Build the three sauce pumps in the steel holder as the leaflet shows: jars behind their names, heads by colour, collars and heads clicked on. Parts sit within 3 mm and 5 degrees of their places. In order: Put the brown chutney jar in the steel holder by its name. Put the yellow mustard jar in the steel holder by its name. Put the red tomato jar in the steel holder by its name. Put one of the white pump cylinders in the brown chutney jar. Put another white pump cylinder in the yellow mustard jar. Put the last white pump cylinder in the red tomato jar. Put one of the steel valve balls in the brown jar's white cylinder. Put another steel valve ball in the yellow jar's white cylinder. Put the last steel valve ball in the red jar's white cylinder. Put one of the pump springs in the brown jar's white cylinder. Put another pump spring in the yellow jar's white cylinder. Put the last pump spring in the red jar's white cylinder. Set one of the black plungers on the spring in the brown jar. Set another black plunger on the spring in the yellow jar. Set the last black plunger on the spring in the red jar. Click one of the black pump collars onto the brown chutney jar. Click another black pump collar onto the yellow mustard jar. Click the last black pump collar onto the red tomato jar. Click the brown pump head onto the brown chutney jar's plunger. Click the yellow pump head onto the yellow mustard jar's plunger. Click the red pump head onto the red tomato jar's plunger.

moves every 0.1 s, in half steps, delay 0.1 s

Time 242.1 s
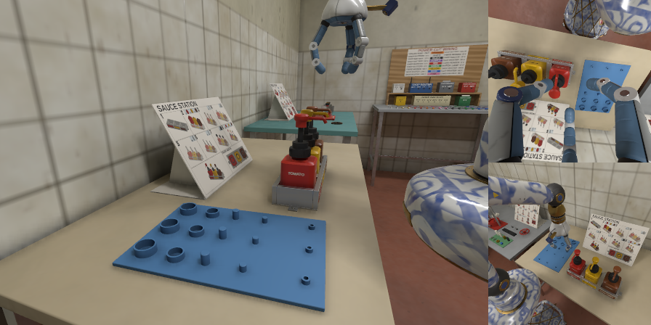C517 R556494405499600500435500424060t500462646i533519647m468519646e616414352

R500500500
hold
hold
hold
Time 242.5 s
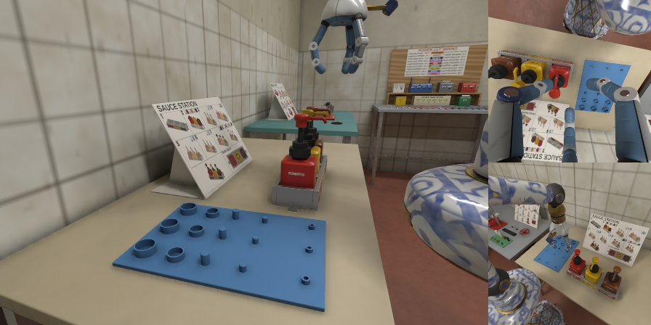C517 R556494405499600500435500424060t500462646i533519647m468519646e616414352

done
